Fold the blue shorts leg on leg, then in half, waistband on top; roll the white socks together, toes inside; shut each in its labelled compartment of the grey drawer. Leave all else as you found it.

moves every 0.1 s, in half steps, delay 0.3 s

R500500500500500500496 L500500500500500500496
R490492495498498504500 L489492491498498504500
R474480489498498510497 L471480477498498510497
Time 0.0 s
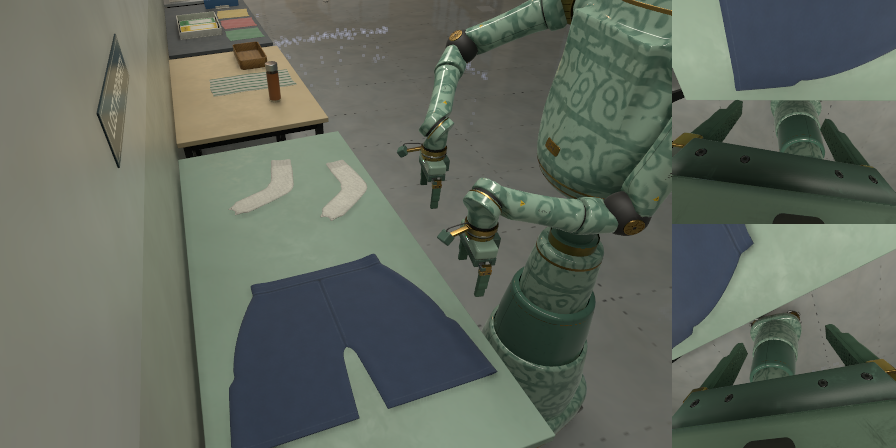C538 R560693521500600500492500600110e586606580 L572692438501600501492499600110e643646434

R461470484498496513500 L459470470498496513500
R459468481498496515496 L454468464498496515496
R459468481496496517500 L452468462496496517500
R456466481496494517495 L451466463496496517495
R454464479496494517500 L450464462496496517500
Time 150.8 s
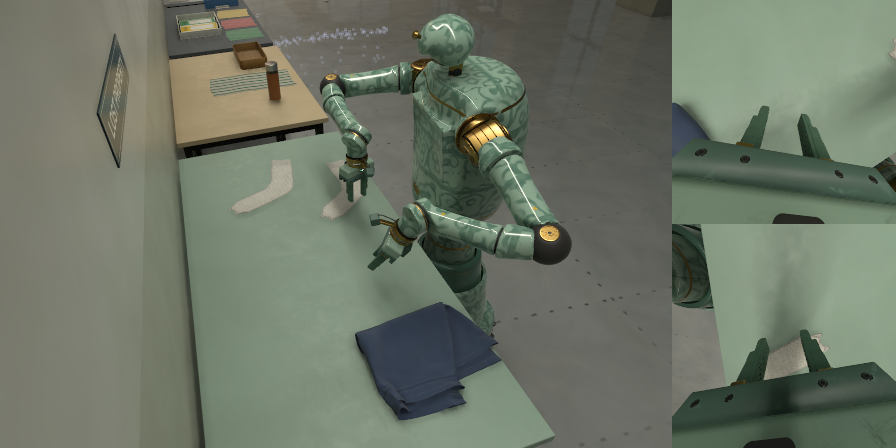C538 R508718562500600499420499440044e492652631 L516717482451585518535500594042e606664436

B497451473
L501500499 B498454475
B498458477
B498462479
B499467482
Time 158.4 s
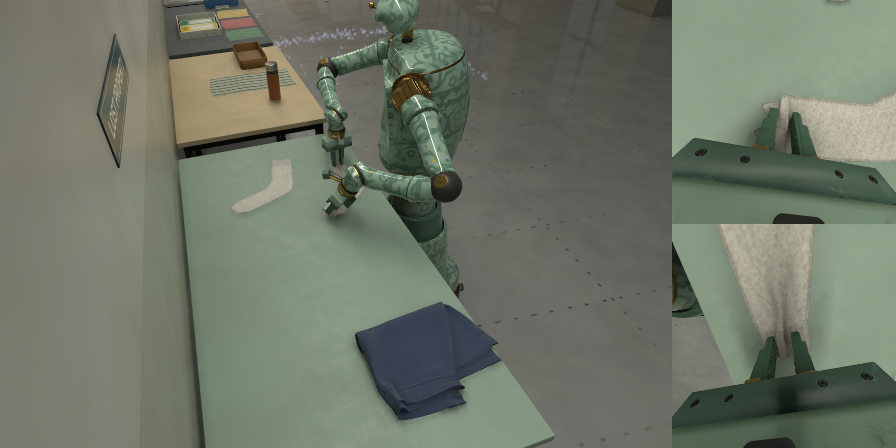C538 R492742648500600500409500458022e486668717 L486741568455584529554500584019e570681514

R500504500500500500493 L500506500500500500496
hold
L501504499
hold
R501504501500500500497 L501506499499500499497
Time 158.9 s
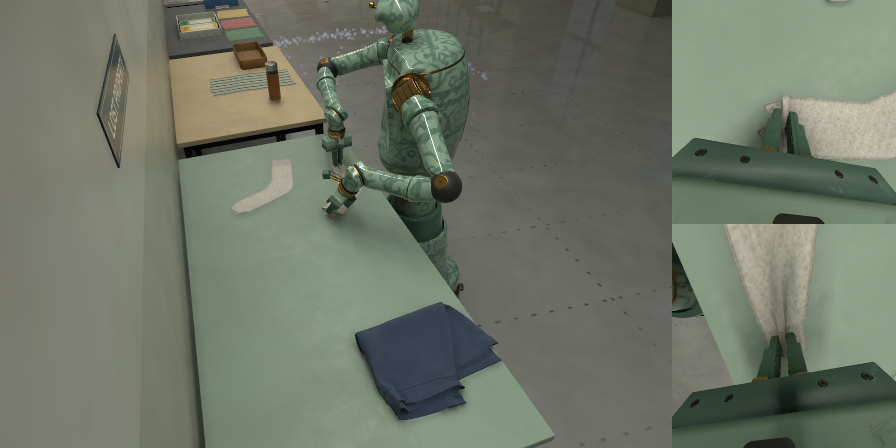C538 R492741648500600500409500458010e486668717 L485741568455584529553500585010e570681514

R501504501500500500497
L500504497499500499503
hold
R500506500501500499495 L500506500500500500495
hold
R501504501 L501504499
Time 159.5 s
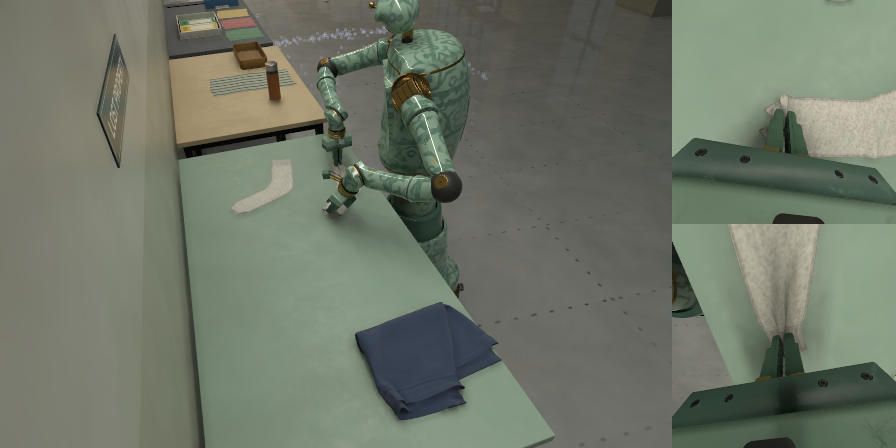C538 R492741648499600500409499458006e486668717 L486741568455585528553500585005e570681514

hold
hold
L501506499
hold
R500506500 L501504499
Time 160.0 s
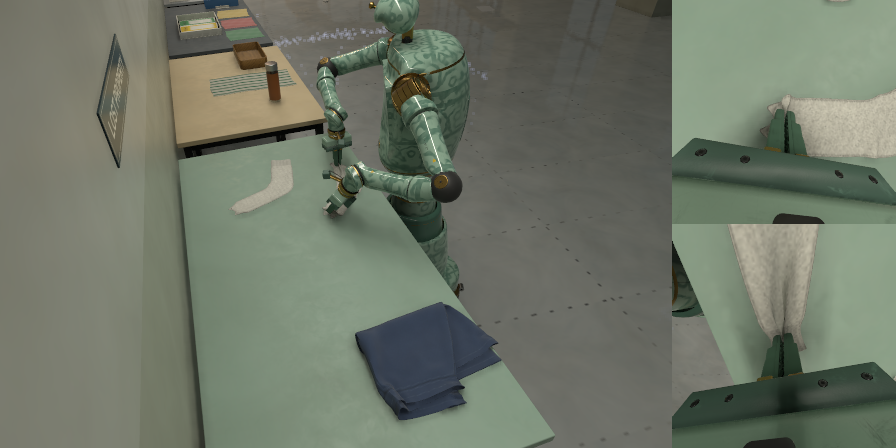C538 R492741648500600500409500458003e486668717 L485741568455584529554500584003e571681514

hold
hold
R501504501
hold
hold
L500506500499500499500
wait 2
R497488500 L494488500
R492472500 L487472501
R489462499 L482464500
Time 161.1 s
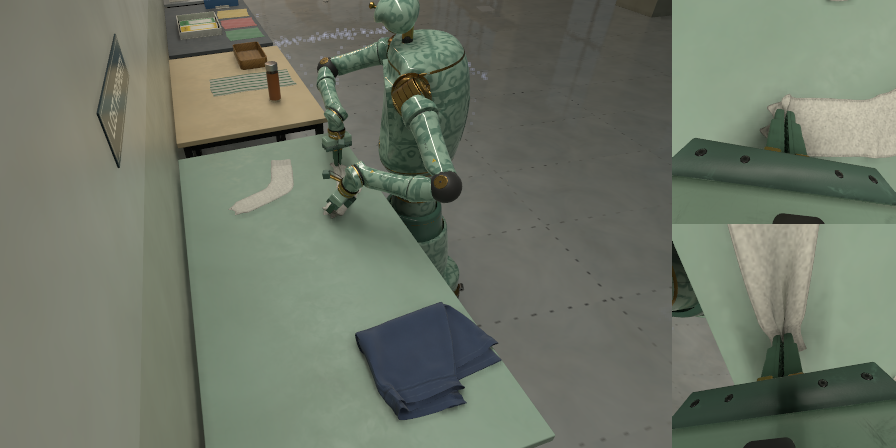C538 R492741648500600500409500458003e486668717 L485741568455585528554500584003e570681514

R490460498 L480460502
R489460499 L480460502499500499500
R487462498 L477460502
R486462499499502499500 L476460503500502500500
R485460498499506499500 L473460503500504500500
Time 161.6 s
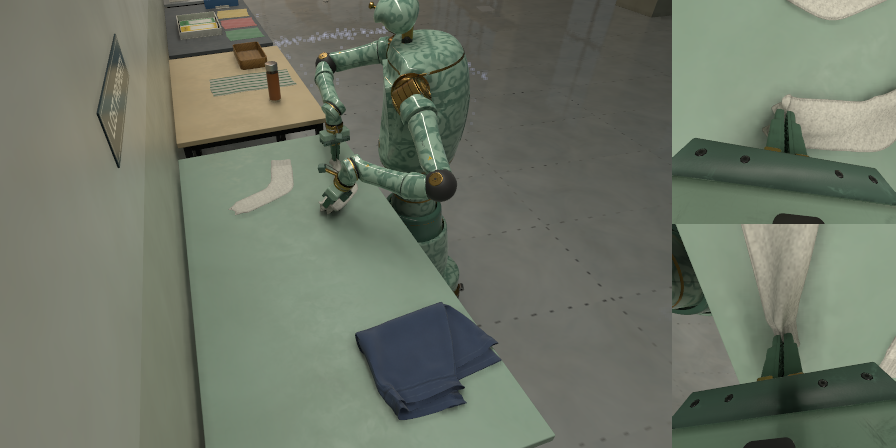C538 R490734647500600500409500458003e484662717 L482733568455585528553500585003e565677511

R485458498500508500500 L470458503500506500500
R483456499500508500500 L470456503500508500500e460464488
R480456499500508500500 L467456503500510500500e459466491
R479456497500508500500 L464456502500510500500e459470494
R480460496500510500500 L464458502500508500500e463482498
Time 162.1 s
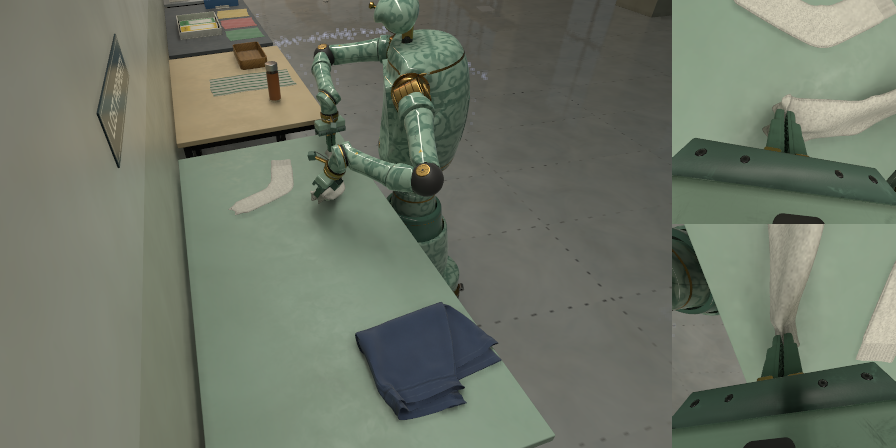C538 R486723647500600500408500462003e483653718 L474722569457585529556500583003e554669507

R479462497500510500500 L462462502500508500500
R476466497500508500500 L460468504501510501500
R476474497500510500500 L460472504501510501500
R476480497501510501500 L459478502499508501500
R476484497501508501500 L457482503499508501500
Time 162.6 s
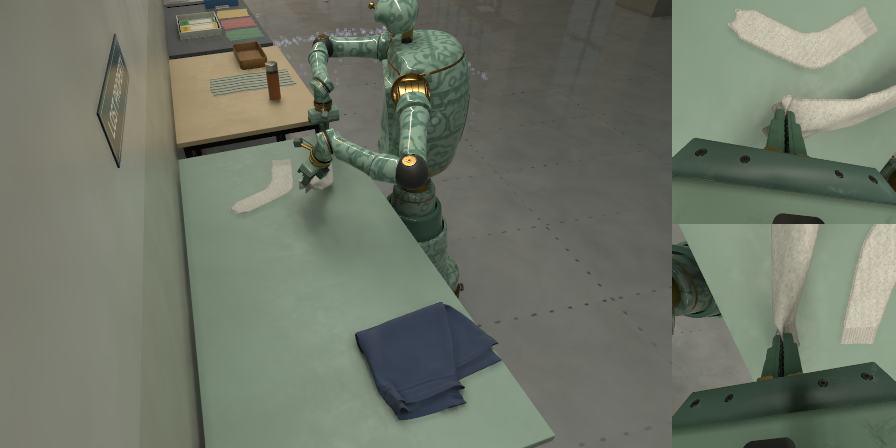C538 R480711646500600499405500470003e482645718 L464711570460585533563500578003e543663506

R475486496500508500500 L456486505500508500500
R475488496500510500500 L456488505500508500500
R475490496500510500500 L455490503499508501500
R476490497499508501500 L456490502499506501500
R475492499499508501500 L457492503501506501500
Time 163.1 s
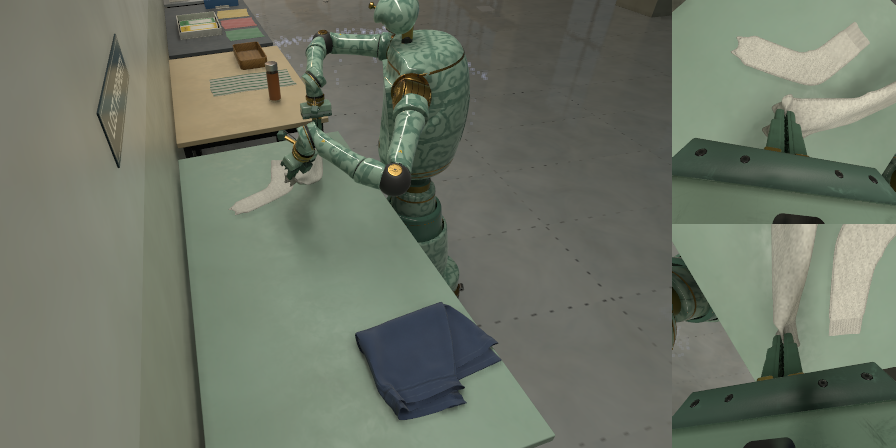C538 R473706645500600500403500478003e482641716 L453705571463585537570500572003e532672511

R473494497500508500500 L456494505501508501500
R475496496500508500500 L457496503500508500500
R478498496500506500500 L460496504499506501500
R487498498 L477498504
hold
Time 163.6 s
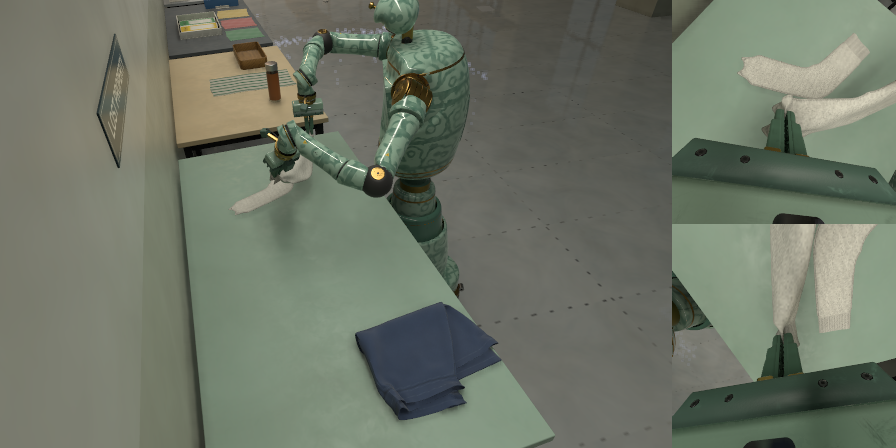C538 R466703644500600500401500486003e482639714 L440703572466585540575500566003e521677518

L501498499
hold
hold
hold
hold
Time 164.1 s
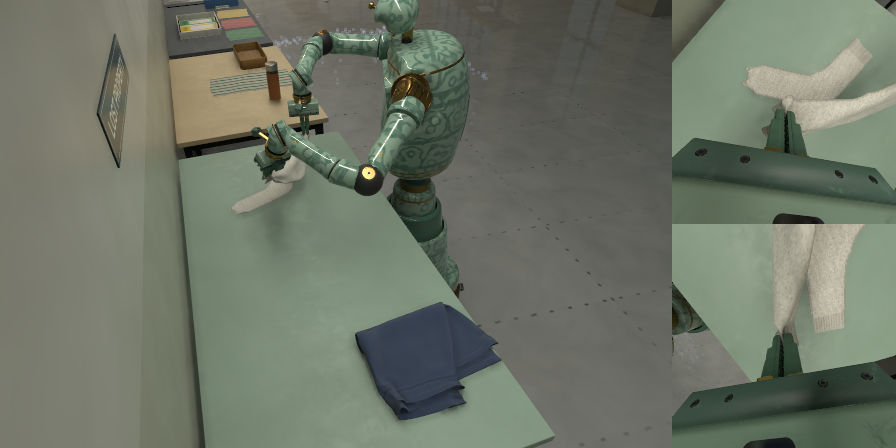C538 R463703644500600500401500488003e482640713 L434702573466585540577500564003e516678521

hold
hold
hold
hold
hold
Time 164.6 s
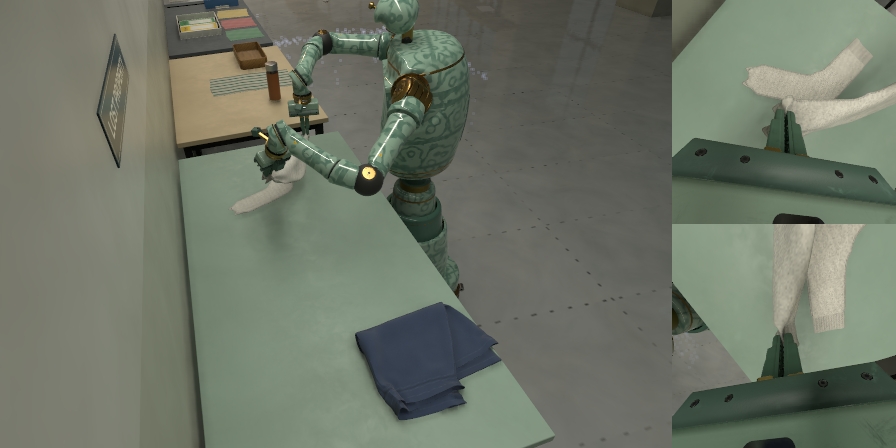C538 R463703644500600500401500488003e482640713 L434702573466585540577500564003e516678521

hold
hold
hold
hold
hold
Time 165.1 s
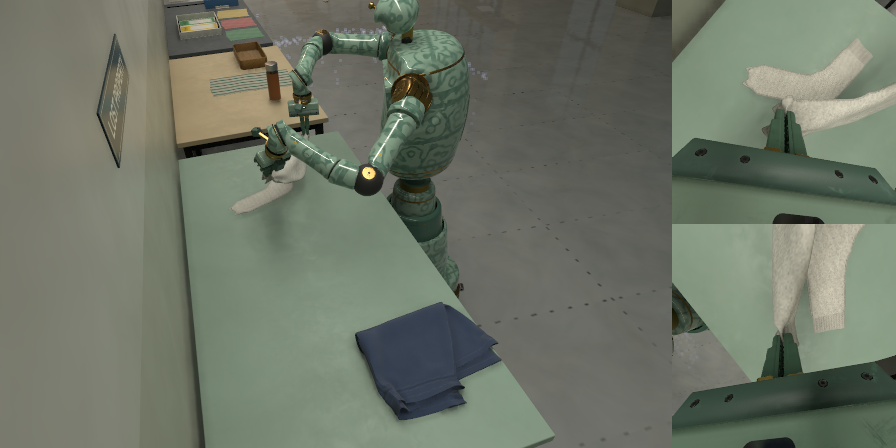C538 R463703644500600500401500488003e482640713 L434703573466585540577500564003e516678521

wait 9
R487506506 L488504505
R474510510500502500500 L474510510
R468514513 L467514514
R468516513 L467514511500500500500
R470518514 L470516511
R470520514 L470518511501500501500
R470522511 L468520513
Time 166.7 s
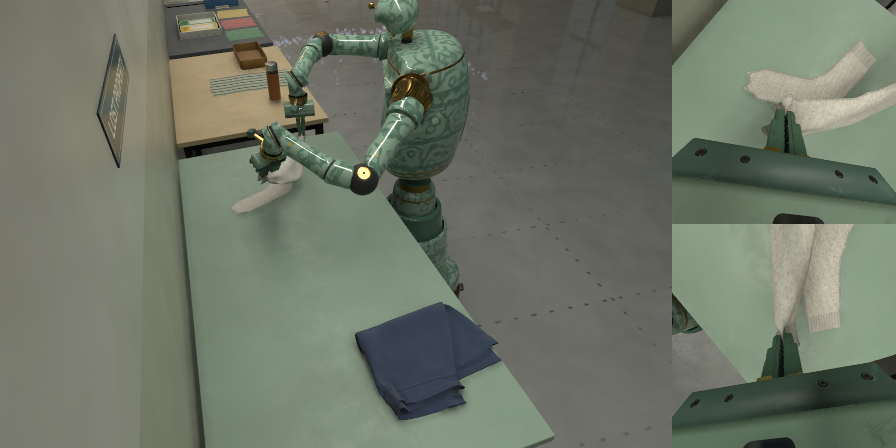C538 R459705645501600500401501489003e482642713 L431704574467585540577500564003e512680525

R471522510501500501500 L471522513
R473526511 L474526510
R474528510500502503500 L475526509
R475530509 L475530509
R478532509 L477532507
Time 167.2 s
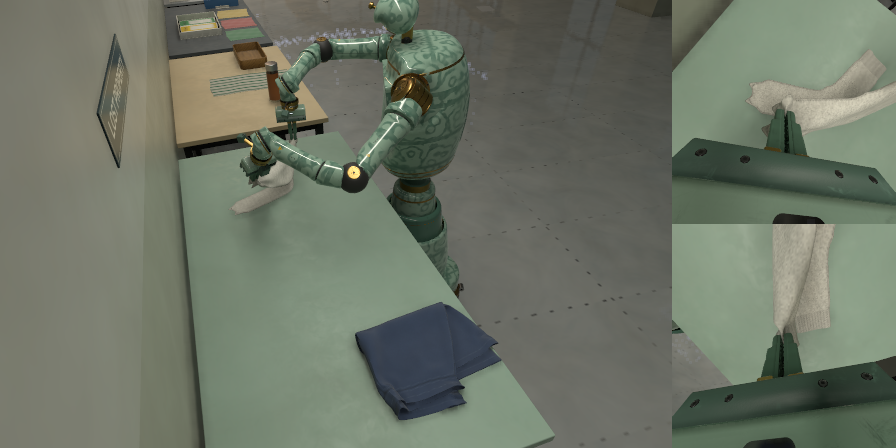C538 R449711649501600500401501488003e481647713 L421710578467585541577499564003e506683532

R481536509 L480534507
R481536506 L481538509
R481538506 L483538508
R484538506 L483536505
R484536506 L486536505
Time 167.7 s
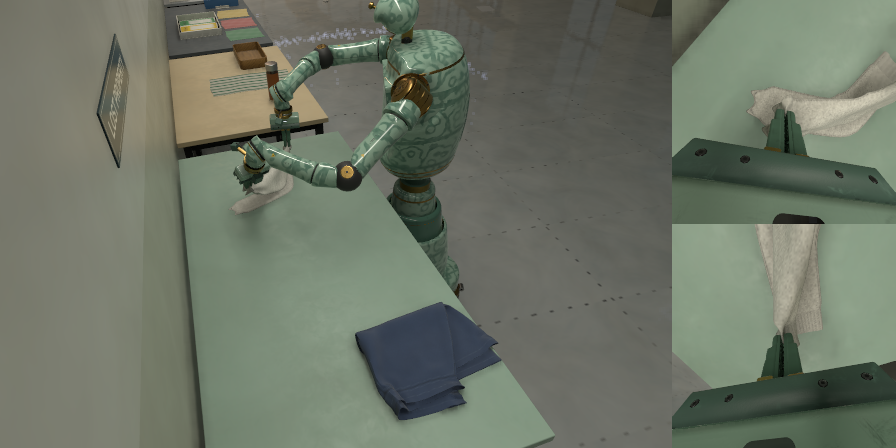C538 R443719651500600500401500489003e482654711 L414718580467585541577499564003e502685539

R487534506 L486534505
R488532505 L487534504
R488532505 L488532505
R488532505 L490532504
R491530502 L493528504
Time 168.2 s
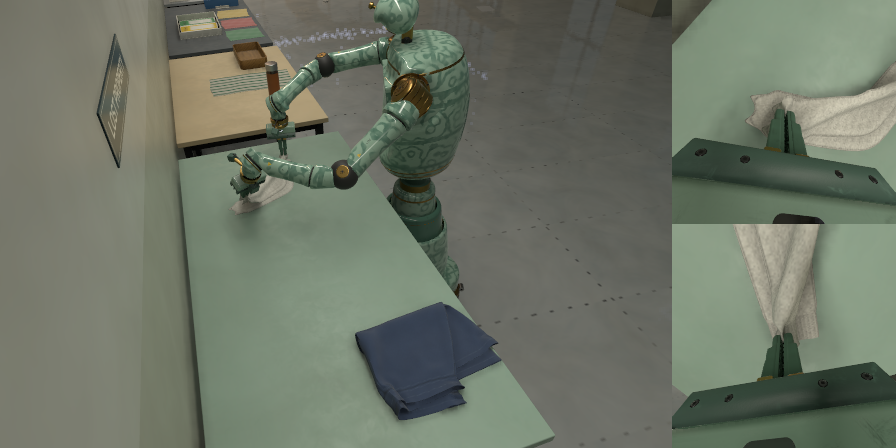C538 R438731653500600500401500489003e483661708 L409730582467585541577499564003e499688546

R494516503 L496516501
hold
hold
hold
hold
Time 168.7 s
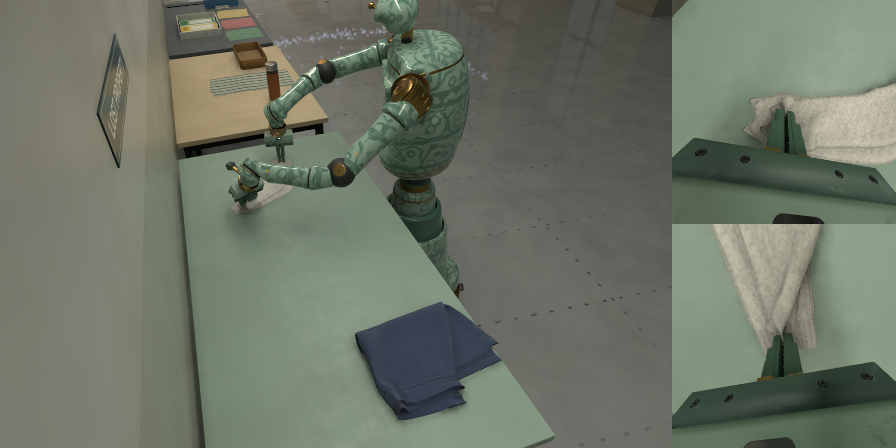C538 R435739654500600500401500489003e484666704 L406738583467585541577499564003e497689550

R501500499500500500523 L501500501500500500520
hold
hold
hold
hold
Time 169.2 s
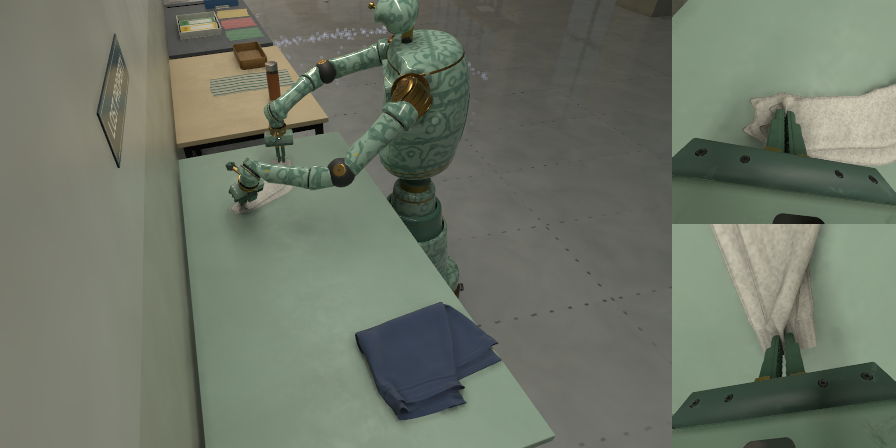C538 R435739654500600500401500489007e484666705 L406738583467585541577500564003e497689550

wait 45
R501498501500500500521 L500496500500500500522
R501492501 L499494499
R500480500500500500513 L497490497501500501531
R500456500497502500500 L493480493
R501436501492504500500 L491472490
R504432504486506499500 L489474491
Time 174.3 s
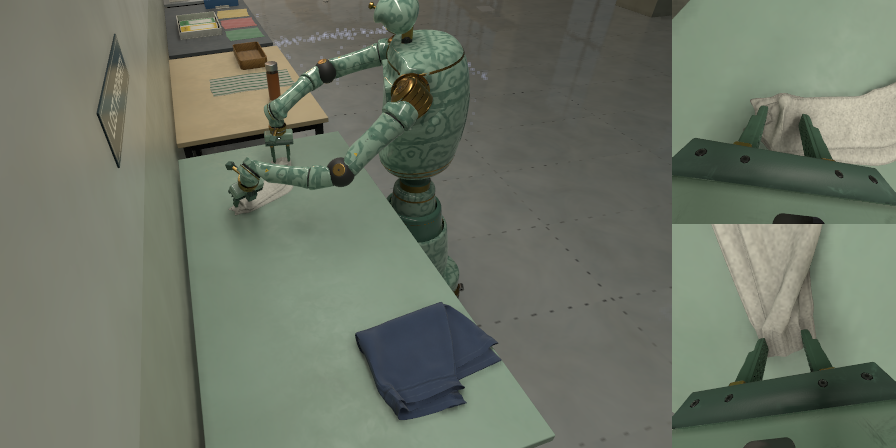C538 R435738654500600500401500489051e484665705 L406738583467585541577499564056e497689550

R508438512480508499505 L492482494500500500503
R512442519476508497500 L493486495
R514444525476508497500 L495488494
R517446531477510499500 L496490496
R518450535479510497504 L496492496500500500503
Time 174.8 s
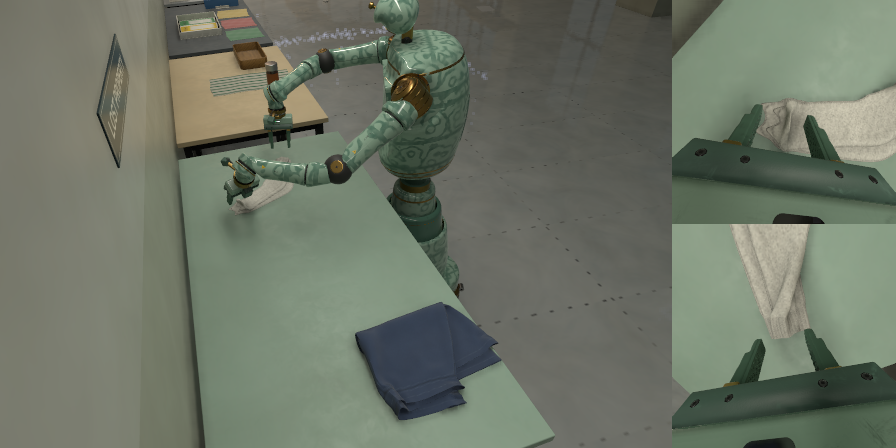C538 R436723655499599490400499494056e483658715 L404732581466585541577500564059e495686550

R518456538482508498500
R515464535485506498500 L499496499
R510480520490502498500 L500498500
hold
hold
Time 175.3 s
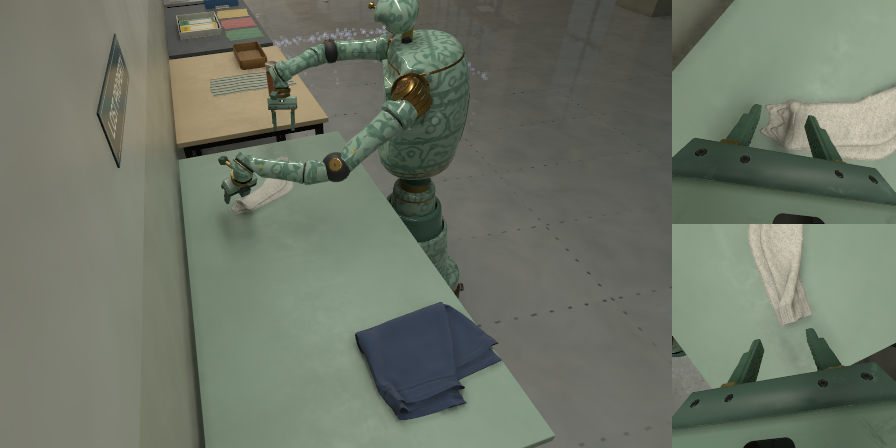C538 R440708665498595469400499503060e488655735 L402730579466585541577499564062e493684550

hold
L516500515494498497497
L530500527489496491493
L534500529488496489500
L534500529486496488496
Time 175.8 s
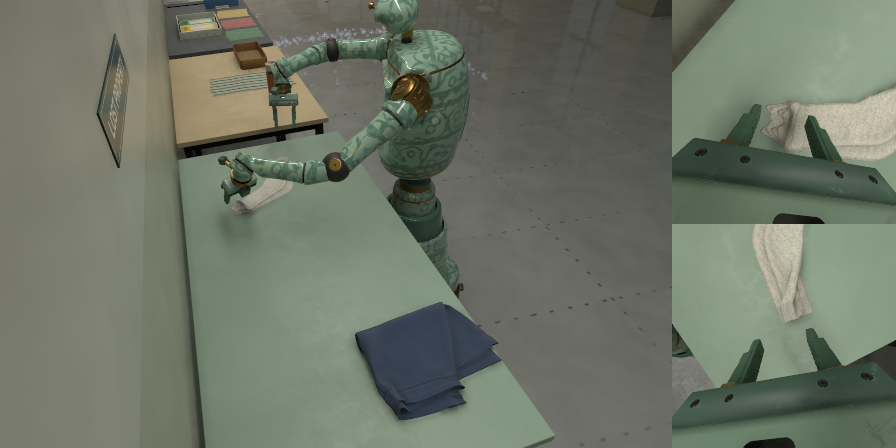C538 R441707666499594466400500503060e490655739 L402730580467585541577500564061e493684550

L530502524485496486500
L526502520486496488500
L520510517490496492500
L516518512
L511530509
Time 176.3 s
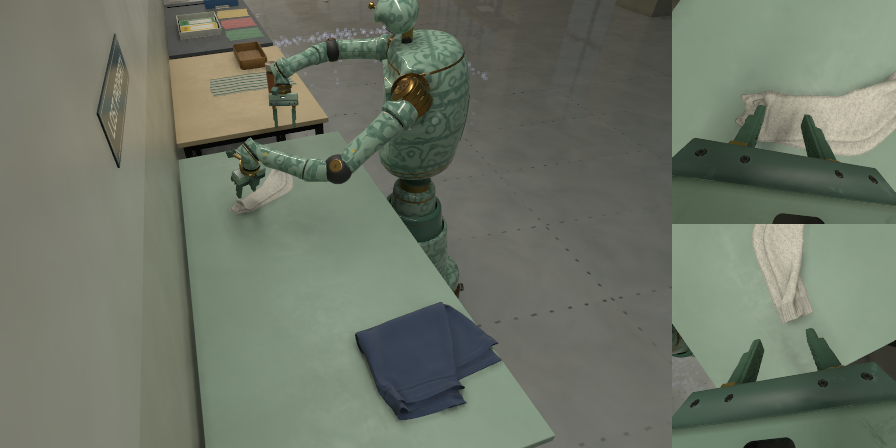C538 R441707666499594466400500503060e490655738 L411731587474593528574500567051e495686550

L508536506
L506524503
hold
hold
hold
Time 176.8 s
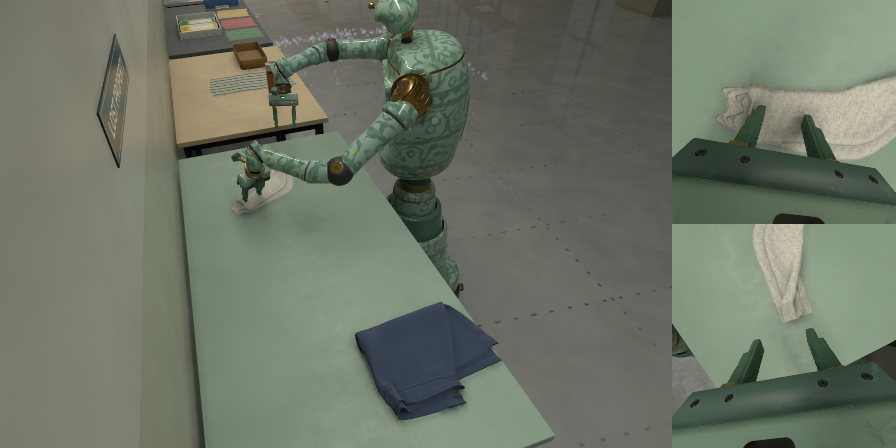C538 R441707666499594466400500503060e490655738 L414738590476594525573500568051e496689551

L500500500
L500504500
L500506500
L501508499
L503508500
L501506501500500500497
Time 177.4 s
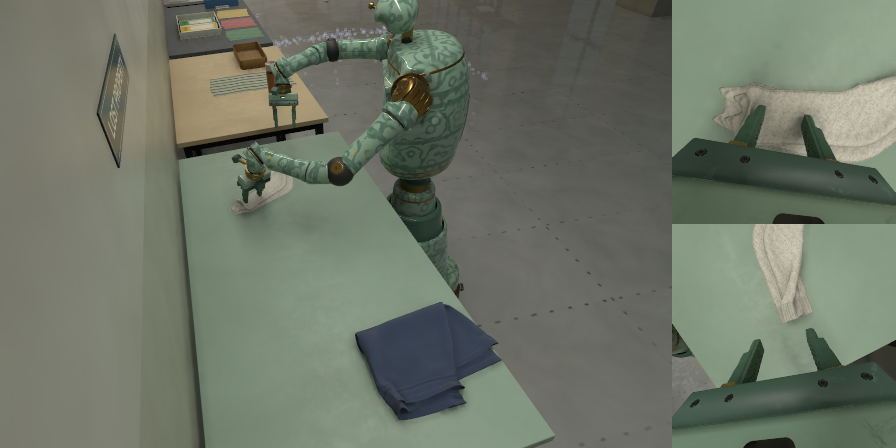C538 R441707666499594466400500503060e490655739 L414739590476594525573500568051e496689552

L500506500500500500496
L500508500
L501508499499500499503
hold
hold
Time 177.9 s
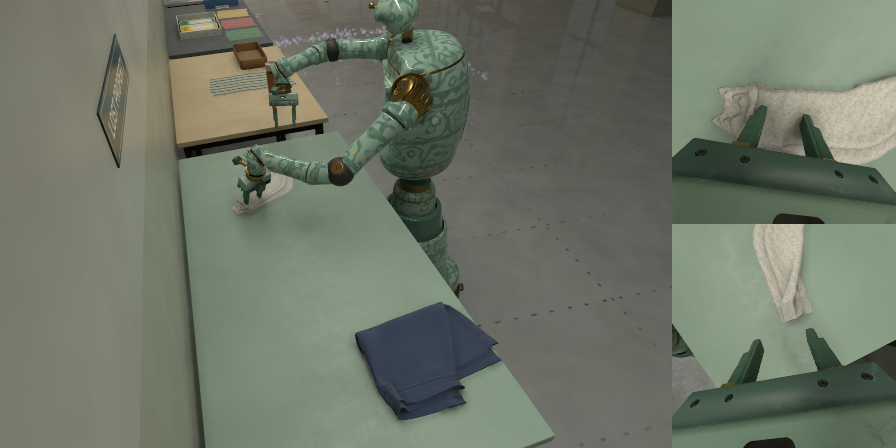C538 R441707667499594466400500503060e490655738 L414740590476594525573500568047e496690552

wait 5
L501508501500500500492
hold
L503508500
hold
L503508500499502499496
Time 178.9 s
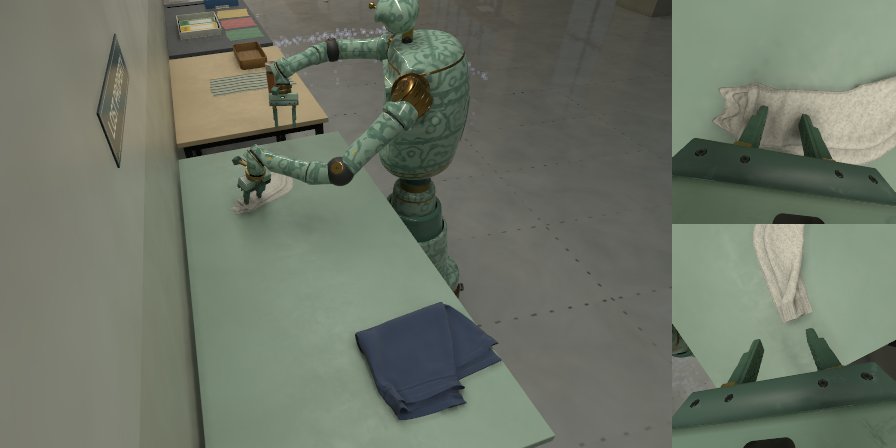C538 R441707667499594466400500503060e490655738 L414740590476594525573500568044e496690552

hold
L503508500500500500500
hold
L503508500499500499493
hold
